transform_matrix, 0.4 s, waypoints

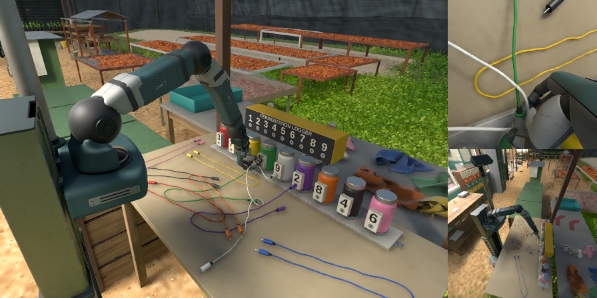R 677 143 910, 73 -35 -59, -23 68 -69, 0, tips 20 34 107, 18 58 109, 5 40 64. Base. Camera 5 -672 1540, 46 76 -46, 85 -52 0
matrix: -0.647 -0.234 0.726 0.677 -0.642 0.681 -0.352 0.143 -0.412 -0.693 -0.591 0.910; gripper: 0.000; thumb: 0.020 0.034 0.107; index: 0.018 0.058 0.109; middle: 0.005 0.040 0.064
base: 0.000 0.000 0.000

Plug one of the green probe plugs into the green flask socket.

matrix: -0.646 -0.231 0.727 0.690 -0.638 0.687 -0.348 0.145 -0.419 -0.689 -0.591 0.911; thumb: 0.021 0.057 0.092; index: 0.023 0.036 0.092
base: 0.000 0.000 0.001
